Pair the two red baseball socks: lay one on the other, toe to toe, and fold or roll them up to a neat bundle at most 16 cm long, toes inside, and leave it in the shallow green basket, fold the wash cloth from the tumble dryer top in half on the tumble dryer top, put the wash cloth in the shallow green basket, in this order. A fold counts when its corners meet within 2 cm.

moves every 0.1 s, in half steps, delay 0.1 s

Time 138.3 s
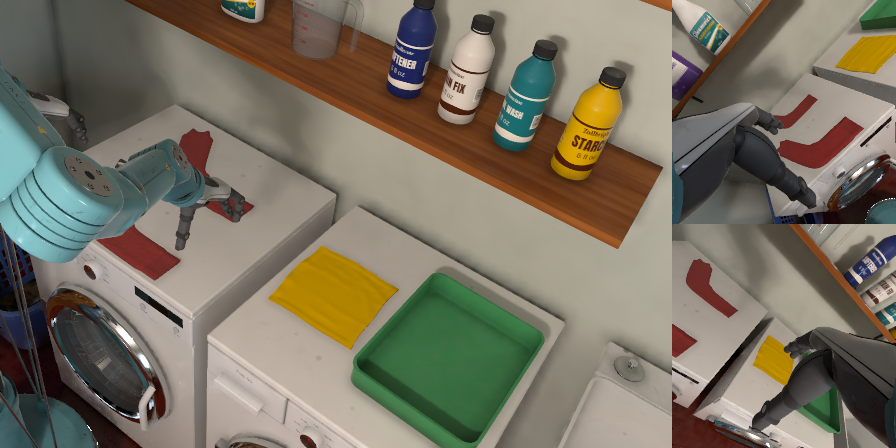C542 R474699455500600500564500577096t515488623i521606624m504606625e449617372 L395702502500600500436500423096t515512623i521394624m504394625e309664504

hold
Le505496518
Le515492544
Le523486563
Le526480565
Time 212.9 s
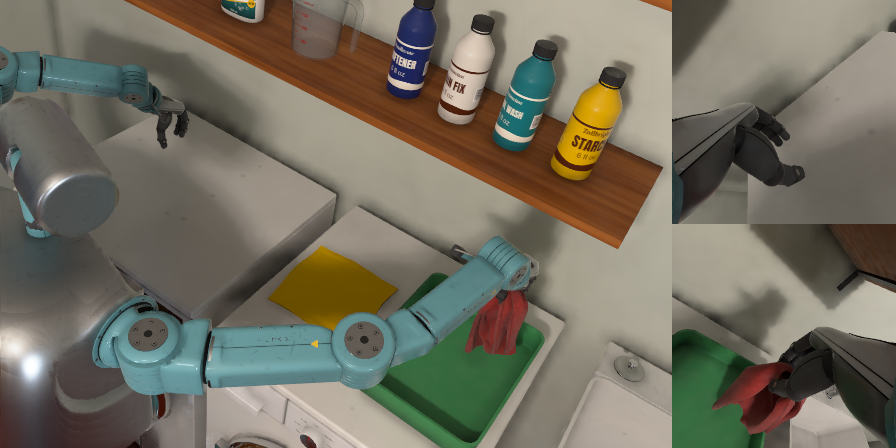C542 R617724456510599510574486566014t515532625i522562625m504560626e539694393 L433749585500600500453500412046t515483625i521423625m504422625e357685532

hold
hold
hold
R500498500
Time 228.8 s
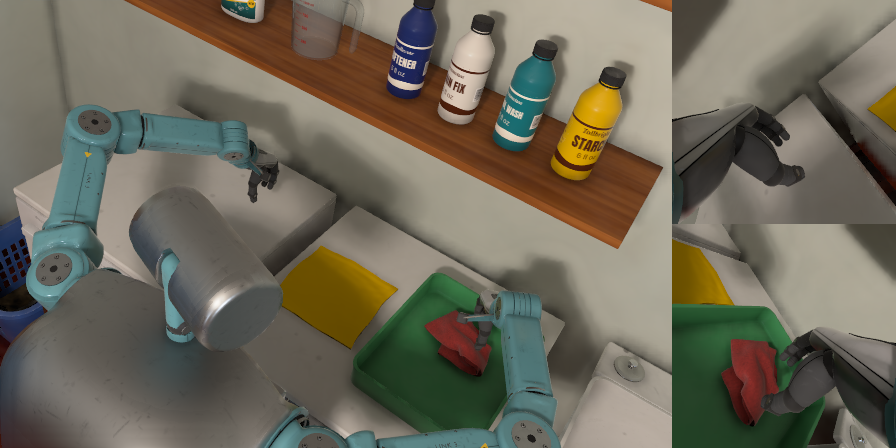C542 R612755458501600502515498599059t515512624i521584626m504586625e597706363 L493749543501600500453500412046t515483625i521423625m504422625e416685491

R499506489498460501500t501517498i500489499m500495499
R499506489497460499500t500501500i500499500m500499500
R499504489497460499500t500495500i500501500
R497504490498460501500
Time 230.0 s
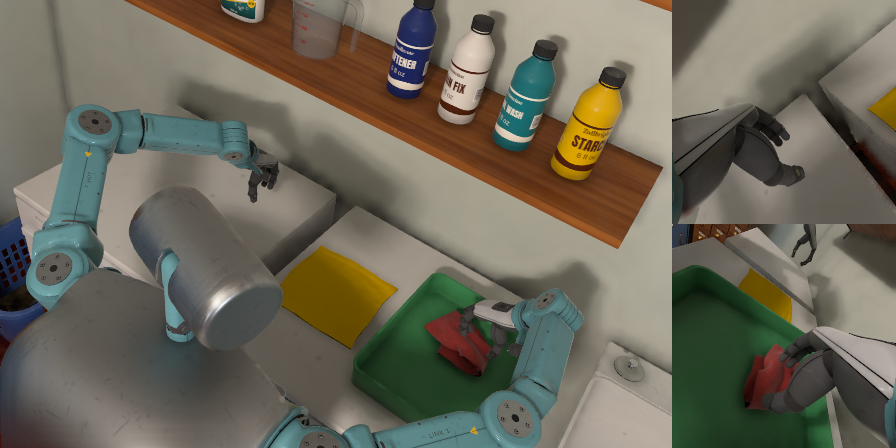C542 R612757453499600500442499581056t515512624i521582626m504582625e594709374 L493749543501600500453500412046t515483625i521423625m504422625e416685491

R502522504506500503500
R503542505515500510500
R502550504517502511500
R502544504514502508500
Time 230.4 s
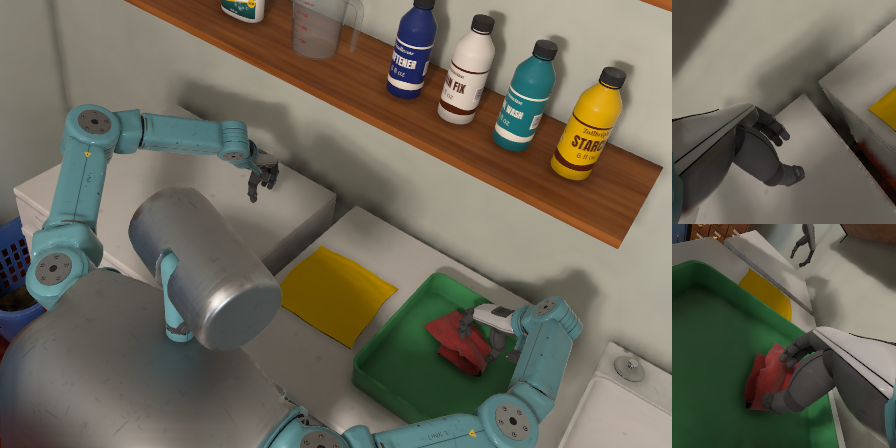C542 R612763453495600507442491581056t515512624i521582626m504582625e593714373 L493749543501600500453500412046t515483625i521423625m504422625e416685491

R501538502
R499532503
R498520501
R500508500
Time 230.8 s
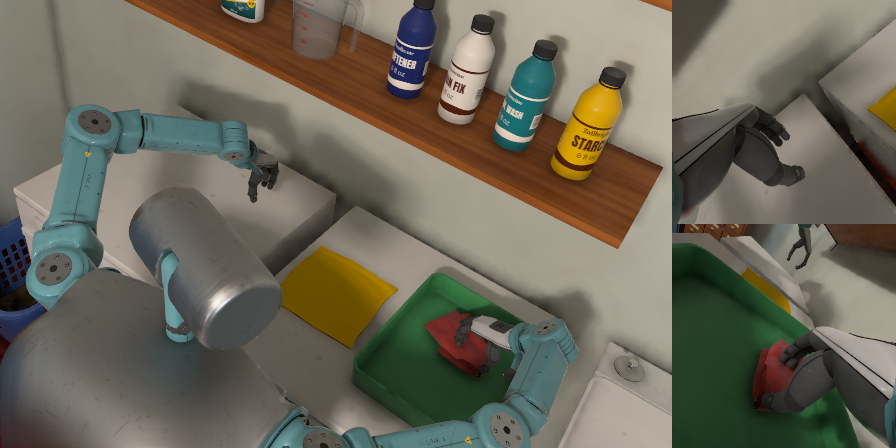C542 R612770454492599511443486581056t515512624i521582626m504582625e592718374 L493749543501600500453500412046t515483625i521423625m504422625e416685491

hold
Rt500503500i500497500m500497500
Rt500505500i500495500m500495500
Rt500505500i500495500
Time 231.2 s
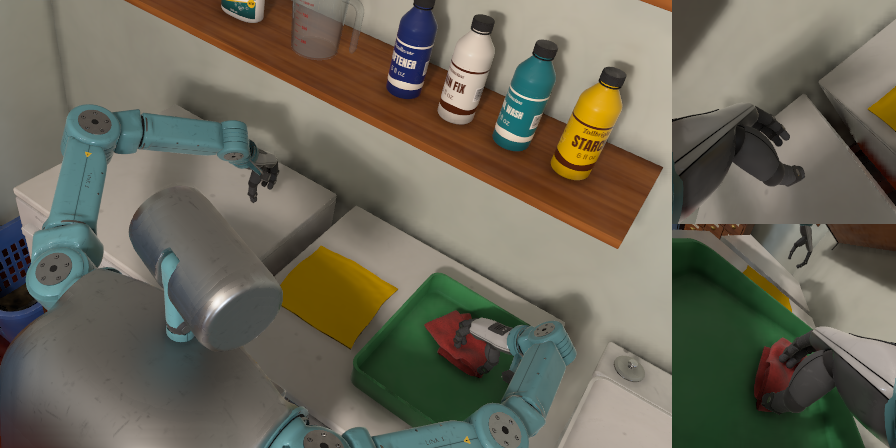C542 R612771454492599511443486581053t515513624i521581626m504581625e592718374 L493749543501600500453500412046t515483625i521423625m504422625e416685491

Rt500504500i500495500m500495500
Rt500504500i500495500m500495500
Rt500504500i500494500m500495500
Rt500504500i500494500m500495500
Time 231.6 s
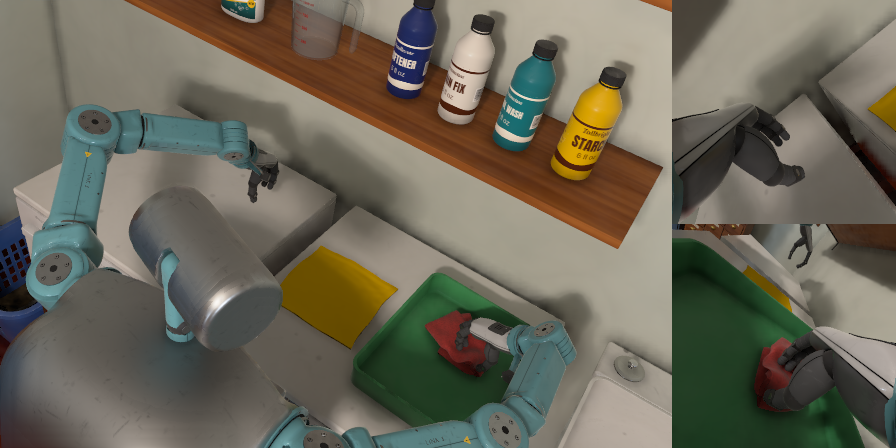C542 R612771454492599511443486581042t515518624i521574626m504575625e592718374 L493749543501600500453500412046t515483625i521423625m504422625e416685491

Rt500504500i500494500m500495500
Rt500504500i500494500m500495500
Rt500504500i500494500m500495500
Rt500504500i500494500m500495500
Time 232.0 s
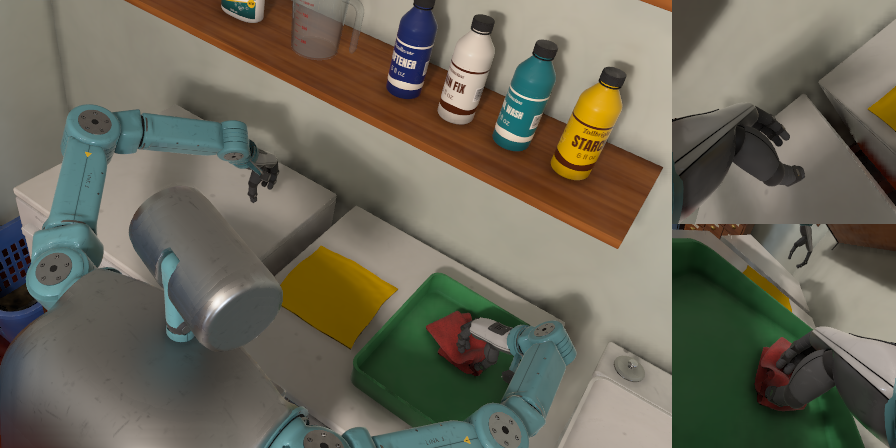C542 R612771454492599511443486581031t516522624i521567626m504569625e592718374 L493749543501600500453500412046t515483625i521423625m504422625e416685491

Rt500504500i500494500m500495500
Rt499505500i500494500m500495500
Rt499505500i500493500m500495500
Rt500505500i500493499m500495500
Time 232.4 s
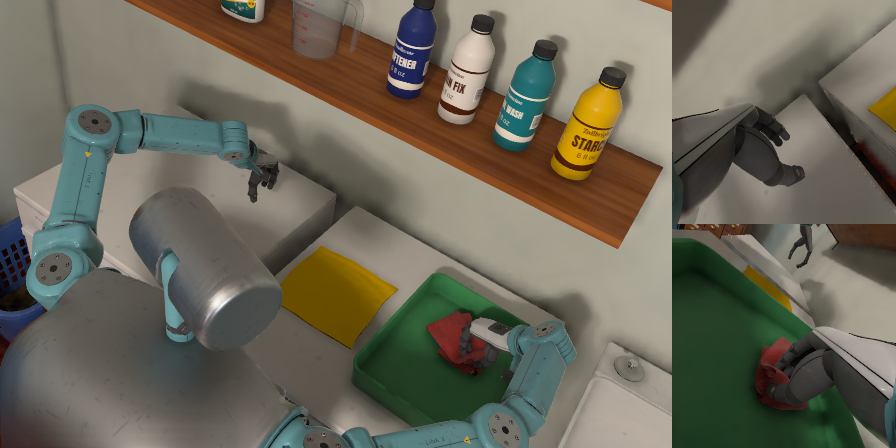C542 R612771454492599511443487581019t515527624i521560626m504563625e592718374 L493749543501600500453500412046t515483625i521423625m504422625e416685491

Rt500505500i500493499m500495500
Rt500505500i500493500m500495500
Rt500506500m500495500
Rt500506500i500493499m500495500
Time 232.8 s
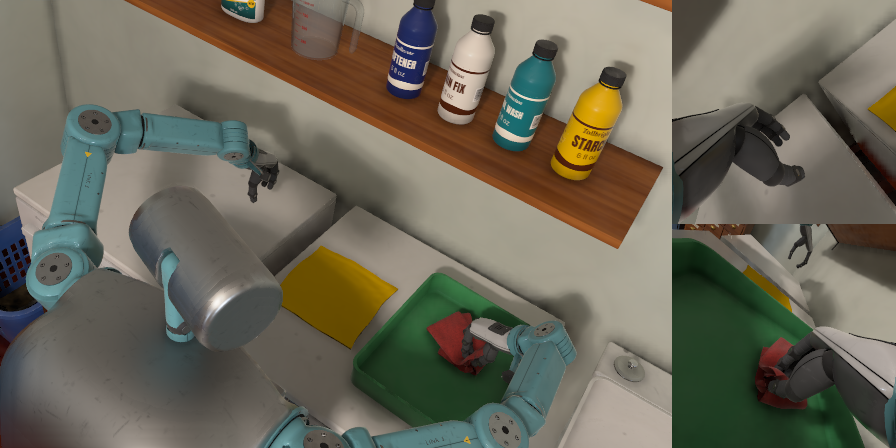C542 R612771454492599511443487581008t515532625i522553626m504556625e592718374 L493749543501600500453500412046t515483625i521423625m504422625e416685491

Rt500507499i500493498m500495500
Rt500505499m500494499
Rt500504499i499497499m500493499
Rt500506499i499496499m500497499
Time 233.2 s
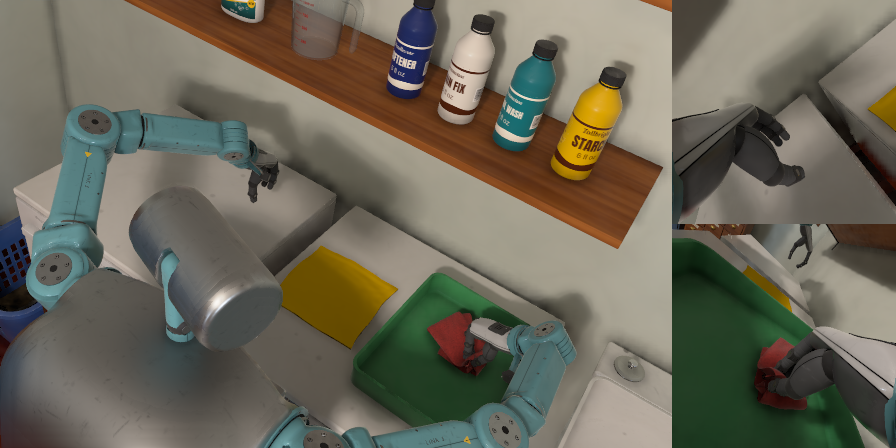C542 R612771454492599511443487581005t515532626i522551626m504553626e592718374 L493749543501600500453500412046t515483625i521423625m504422625e416685491

Rt501520494i498488495m501495497
Rt503533487i497479490m501491494
Rt505541480i496473486m501487492
hold
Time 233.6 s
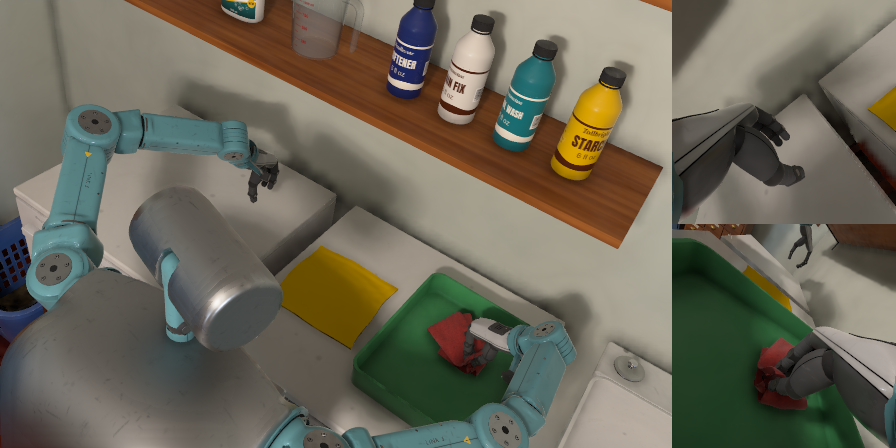C542 R612771454492599511443487581003t515533625i522551626m503552626e592718374 L493749543501600500453500412046t515483625i521423625m504422625e416685491

hold
Rt505541480m504487493
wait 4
R498500501
hold
R500500500
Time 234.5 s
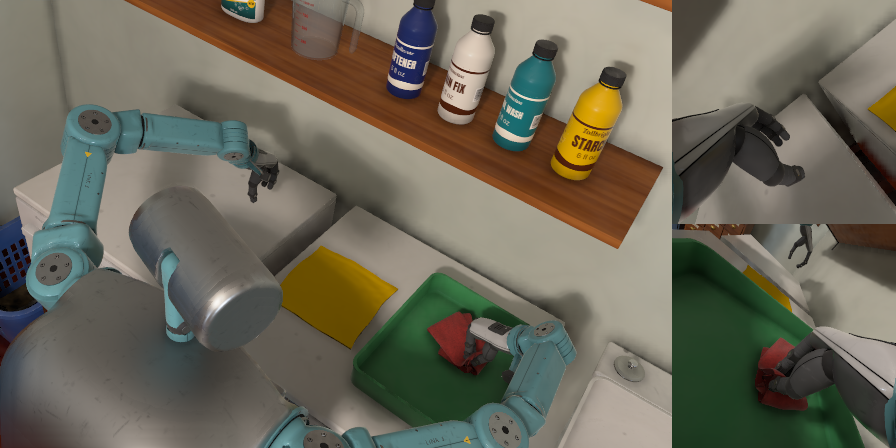C542 R612770454492599511443487581003t515533625i521550626m501551626e592718374 L493749543501600500453500412046t515483625i521423625m504422625e416685491

hold
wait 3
R499500503
hold
hold
